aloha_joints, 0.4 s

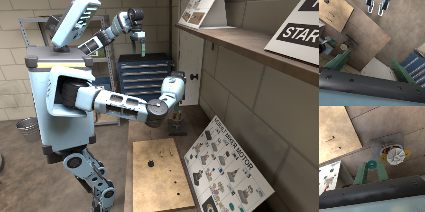R joints 76 38 -60 85 71 -103 72, 519 -267 1010, -1 0 -100, 53 84 -1, 24. L joints 121 7 -73 71 -74 115 -109, 432 11 1317, 0 0 -100, 0 100 0, 110. Torso joints 512. Base. Camera -54 -992 1547, 46 74 -48, 84 -54 -2
[2.110, 0.114, -1.268, 1.233, -1.293, 2.009, -1.901, 1.00, 1.326, 0.669, -1.052, 1.482, 1.238, -1.801, 1.259, 0.22, 0.512, 0.000, 0.000, 0.000]

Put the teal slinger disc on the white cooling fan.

[2.114, 0.113, -1.266, 1.234, -1.292, 2.010, -1.898, 1.00, 1.417, 0.466, -1.109, 1.224, 1.199, -1.759, 1.230, 0.12, 0.511, 0.000, 0.000, 0.000]
